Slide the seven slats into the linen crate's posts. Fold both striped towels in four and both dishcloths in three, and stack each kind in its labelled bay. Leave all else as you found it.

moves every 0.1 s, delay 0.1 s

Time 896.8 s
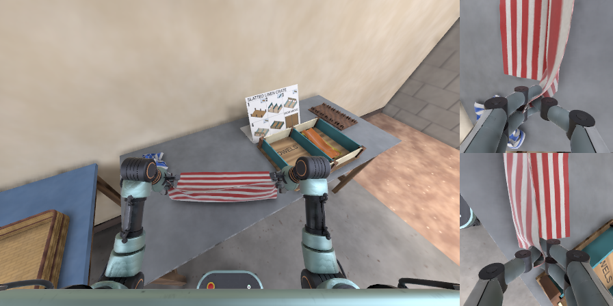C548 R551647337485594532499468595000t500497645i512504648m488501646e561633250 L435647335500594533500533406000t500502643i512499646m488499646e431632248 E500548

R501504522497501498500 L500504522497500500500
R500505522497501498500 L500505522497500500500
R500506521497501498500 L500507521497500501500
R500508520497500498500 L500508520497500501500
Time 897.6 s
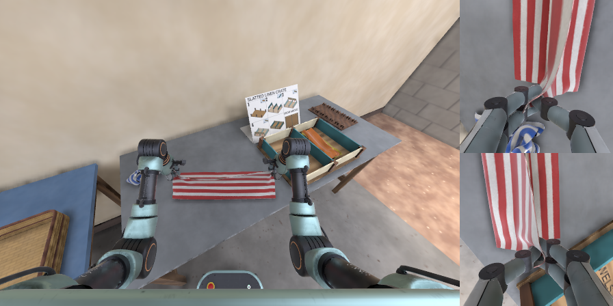C548 R551654355491597522500478597000t500497645i512504648m488501646e557626268 L435653354500597523500523403000t500502643i512499646m488499646e435627267 E500548

R500514516498501498500 L500514516498500500500
R501516515498500498500 L500515515498500500500
R500517514498500498500 L500517514498500500500
R500518513497500498500 L500518513497500500500
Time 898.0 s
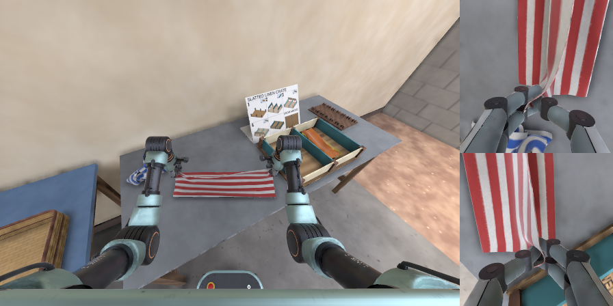C548 R551660362494598518500482598000t500497645i512504648m488501646e556623275 L435660361500598519500519402000t500502643i512499646m488499646e436624273 E500548

R499518512497501498500 L500518512
R500518512498501498500 L500518512498500500500
R500519510498500497500 L500520510497500500500
R500519508498500497500 L500519509497500500500
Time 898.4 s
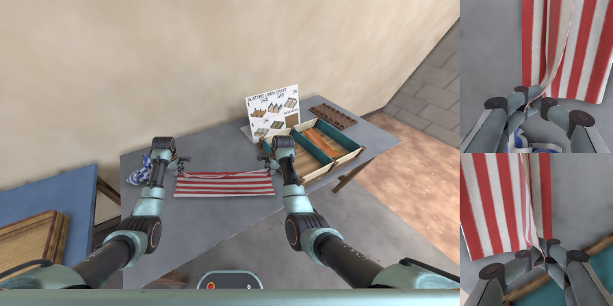C548 R551668368497599514500486599000t500497645i512504648m488500646e555619281 L435668367500599514500514401000t500502643i512499646m488499646e437620279 E500548

R499518506498500498500 L500518506
R500515504499500500500 L500515504499500500500
R500511502 L500511502
R500507501500500500500 L500507501
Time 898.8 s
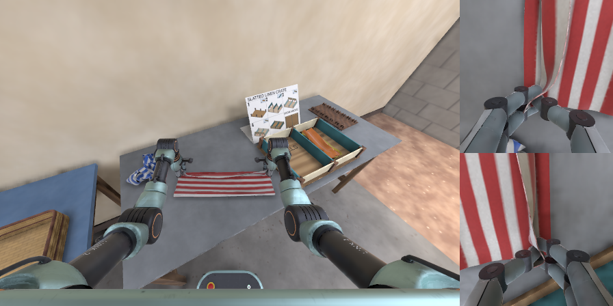C548 R551676371500599511500489599000t500497645i512504648m488500646e555615285 L435676370500599511501511401000t500501643i512499646m488499646e437617284 E500548

R500504500
L499501499
hold
L500500499
